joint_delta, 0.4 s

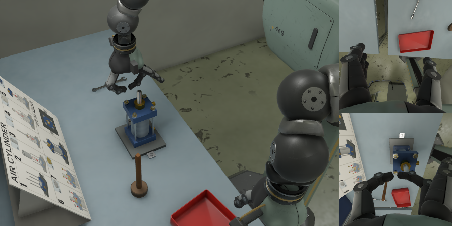R joints 119 30 -120 99 -72 23 -29, 550 -177 217, 0 1 -100, -100 -8 0, 6, tips 0 -13 129, 23 100 132, 0 11 131, -23 101 130. L joints -33 139 32 90 -77 39 -148, 537 401 340, 0 0 -100, 0 -100 0, 126, tips 0 76 145, 23 -74 147, 0 -74 147, -23 -74 147. Torso joints 816. Base. Camera 866 606 996, -35 -60 -72, -88 47 4

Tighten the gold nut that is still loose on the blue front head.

R492473518491495502697501t500500500i500504497m500500500r500501499 L500500500500500500500500 B500500500
